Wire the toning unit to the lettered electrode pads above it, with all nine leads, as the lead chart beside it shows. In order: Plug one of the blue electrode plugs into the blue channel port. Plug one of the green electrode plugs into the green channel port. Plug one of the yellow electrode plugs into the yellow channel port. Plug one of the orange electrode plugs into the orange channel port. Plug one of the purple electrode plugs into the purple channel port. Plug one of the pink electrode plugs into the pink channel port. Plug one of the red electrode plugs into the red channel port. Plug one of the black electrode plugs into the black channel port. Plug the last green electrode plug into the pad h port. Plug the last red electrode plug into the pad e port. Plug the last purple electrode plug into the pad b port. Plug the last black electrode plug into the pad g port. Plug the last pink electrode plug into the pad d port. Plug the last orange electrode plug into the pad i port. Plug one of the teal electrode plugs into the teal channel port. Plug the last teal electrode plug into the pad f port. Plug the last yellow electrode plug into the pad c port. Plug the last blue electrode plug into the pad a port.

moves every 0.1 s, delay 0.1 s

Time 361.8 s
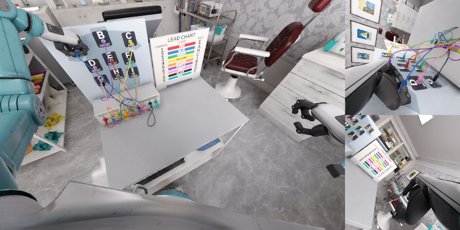C552 R602578308506581559484442580013t518527607i518567607m507543574e596604212 L396561382477587544412500453002t518467607i519443608m506457572e397560298 E509552

Lt501483491i503516490m500500497
Lt501487494i502513493m500500497
Lt501490495i502510495m500500497
L498501502i502510494m500500497
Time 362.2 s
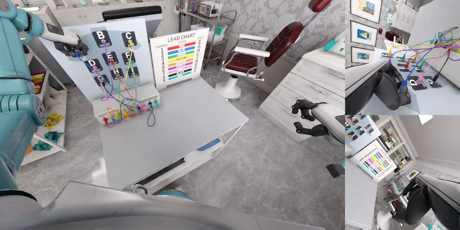C552 R602578308506581559484442580013t518527607i518567607m507543574e596604212 L396561382477587544412500453002t518467607i519443609m506457568e397560298 E509552

L495501504m500500497
L493501507t500489494i501511494m500500497
L493501508t500487493i501512493
L493501508t500485492i502514491m500499498
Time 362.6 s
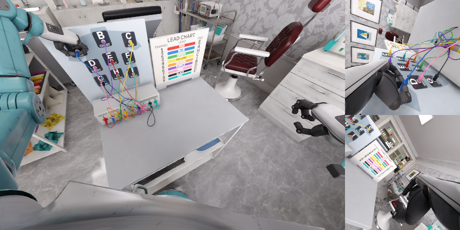C552 R602578309505580559484442580013t518527607i518567607m507543574e595604212 L394561383477587544411500454002t519467607i519443609m506456564e397559299 E509552

L493501508t500483491i503516490
L494502507t500482489i504518488m500499499
L494502506t500480488i504519487
hold
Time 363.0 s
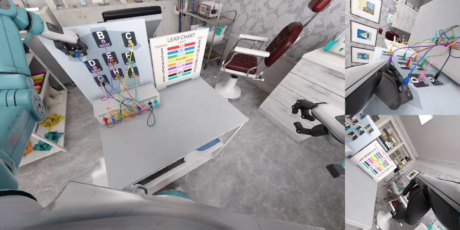C552 R602579309505580559484442580013t518527607i518567607m507543574e595604212 L394561385477587544411500454003t520467607i519443609m506455563e397557300 E509552

hold
hold
L499501500t500483490i503517489
L501500498t500492496i501508496
L501499498t500501500i500500499
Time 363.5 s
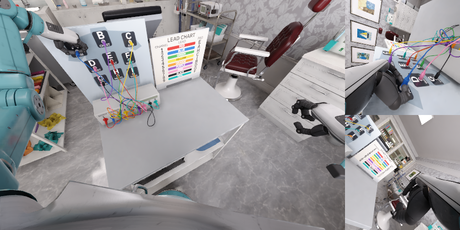C552 R602579309505581559484442580013t518527607i518567607m507543574e595604212 L394561385477586545412500453003t519467607i519443609m506455563e397557300 E509552

L501499498i500499500
Lt501503500i500498499
L501499499t501503501i500497500
L501500499t500505500i499495500m500500501
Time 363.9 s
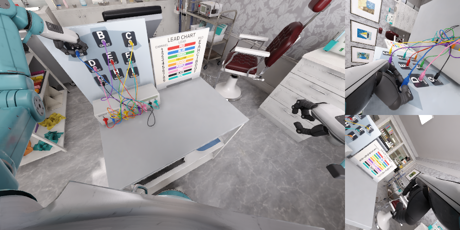C552 R602578308505581559484442580013t518527607i518567607m507543574e596604212 L394560384477587544412500453005t519468607i519441609m506455563e397557300 E509552

L502502498t499505501i499492500m500501505
L502502496t498503499i499494499m500500506
L502501496m500500506
L502501496m500500506
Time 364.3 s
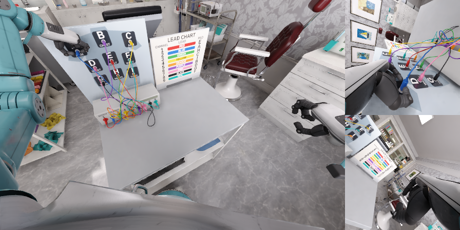C552 R602578308506581559484442580013t518527607i518567607m507543574e596604212 L395561383477587544412500453013t519473607i518434608m506456567e397559299 E509552

L502501496m500501505
hold
Lm500500502
hold
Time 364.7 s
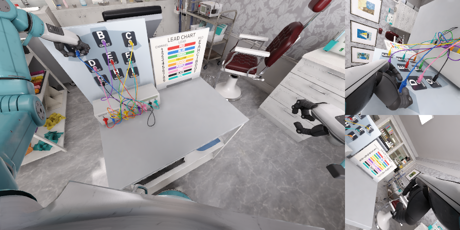C552 R602578308506581559484442580013t518527607i518567607m507543574e596604212 L396561382477587544412500453014t518473606i517433608m506456574e397560298 E509552

hold
Lt500495500i501505500
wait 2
Li500505500
Lt500499500i500505500
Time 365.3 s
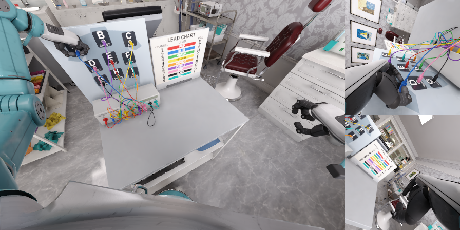C552 R602578308506581559484442580013t518527607i518567607m507543574e596604212 L396561382477587544412500453007t518469606i518437608m506456574e397560298 E509552

Lt500498500i500505500
Lt500497500i501505500
Lt500498500i500501500
Lt500494497i501506496m500500499
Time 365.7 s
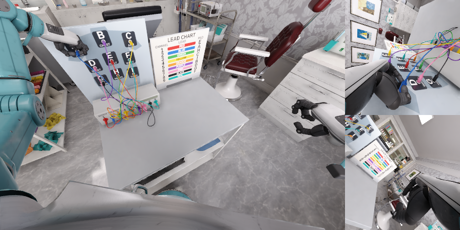C552 R602578308506581559484442580013t518527607i518567607m507543574e596604212 L396561382477587544412500453003t518467606i518442608m506456574e397560298 E509552

Lt501487492i502513491m500500497
Lt502482489i504518488
Lm500500497
Lt502480489i500518488m500500497
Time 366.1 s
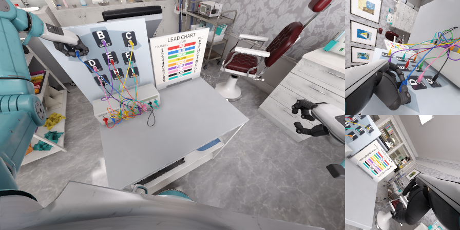C552 R602578308506581559484442580013t518527607i518567607m507543574e596604212 L395561382477587544412500453002t518466606i523443608m506456572e397560298 E509552

Lm500500497
Lt503480487i504519487m500500497
Lm500500497
hold
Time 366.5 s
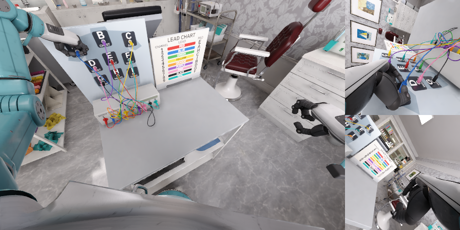C552 R602578308505581559484442580013t518527607i518567607m507543574e596604212 L396561382477587544412500453002t517467607i518443608m506456568e397560298 E509552

L497500503m500500497
L494500505
L492501507
L492501509m500499498
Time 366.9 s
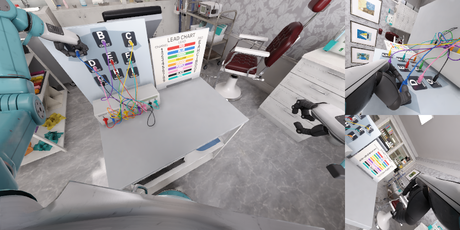C552 R602578309505580559484442580013t518527607i518567607m507543574e595604212 L395561383477587544411500454002t520467607i518443608m506456565e396559299 E509552

L492501509
L492502509
L492502508
hold
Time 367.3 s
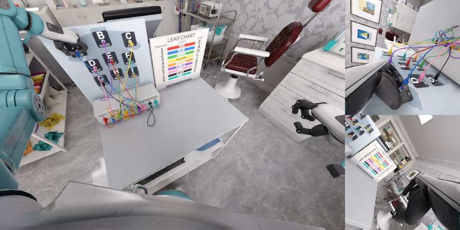C552 R602579309505580559484442580013t518527607i518567607m507543574e595604212 L394560385477587544411500454003t522467607i518443607m506455563e397557300 E509552

hold
hold
L498501501t498489494i502510495
L501500498t500500501i500501500
L501499498t500501500i500499500
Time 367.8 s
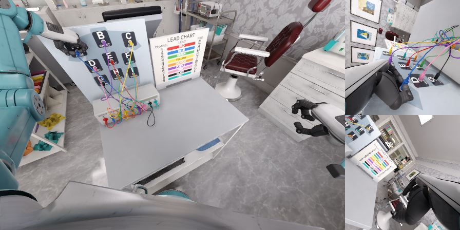C552 R602579309505581559484442580013t518527607i518567607m507543574e595604212 L394560385477586544411500454003t522467607i518443608m506455563e397557300 E509552

L501499498t501502500i500498500
Lt501503500i500497499
L501498499t500503500
L502493496t498508501i499491500m500501504
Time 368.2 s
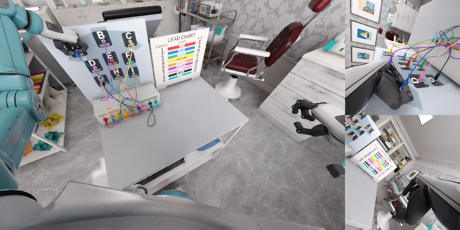C552 R602578308506581559484442580013t518527607i518567607m507543574e596604212 L395560384477587544412500453005t522469607i518441608m506455563e397558299 E509552

L504486491501500500500t496507499i498491500m500502507
L509484481504501501500t496505499i499492500m500502508
L513487471508501501500t497501499m500500506
L515494463515501501500m500499504e490541472
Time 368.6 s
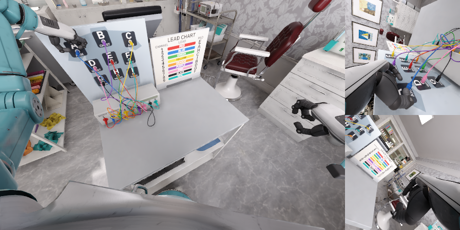C552 R602578308506581559484442580013t518527607i518567607m507543574e596604212 L397555380476585547411501454016t519476607i517432607m506457569e396559298 E509552

L517500458522502502500m500499503e494553463
L519505453524502502500e502558457
L518509449523500502500e512558453
L516510449517500501500
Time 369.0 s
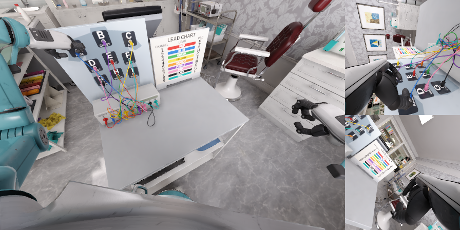C552 R602578308505581559484442580013t518527607i518567607m507543574e596604212 L404553363475567570410511457017t517476606i517430607m506456574e394580283 E509552

L512509454
L509507463
L507504474
L504502484499500500500
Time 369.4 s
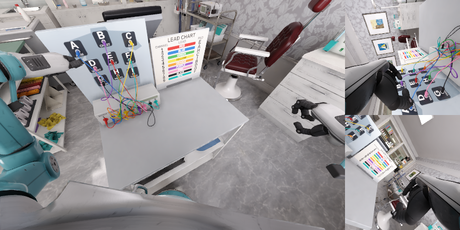C552 R602579309505581559484442580013t518527607i518567607m507543574e596604212 L410556344474555579410517459017t517476606i517430607m506456574e398594268 E509552

hold
L500500499
hold
hold
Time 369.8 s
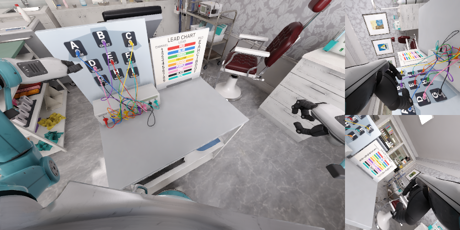C552 R602579309506581559484442580013t518527607i518567607m507543574e596604212 L411557340474556579410516459017t517476606i517430607m506456574e398595266 E509552

hold
hold
hold
hold
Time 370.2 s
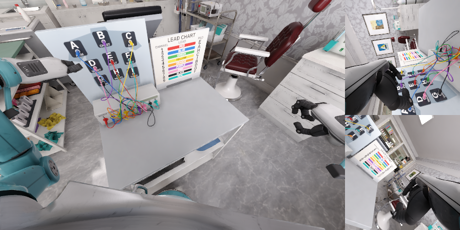C552 R602579309506581559484442580013t518527607i518567607m507543574e596604212 L411557340474556579410516459017t517476606i517430607m506456574e398595266 E509552

hold
hold
hold
hold
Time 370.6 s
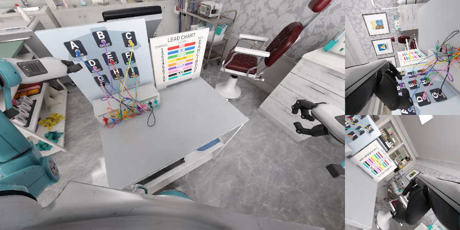C552 R602579309506581559484442580013t518527607i518567607m507543574e596604212 L411557340474556579410516459017t517476606i517430607m506456574e398595266 E509552

done
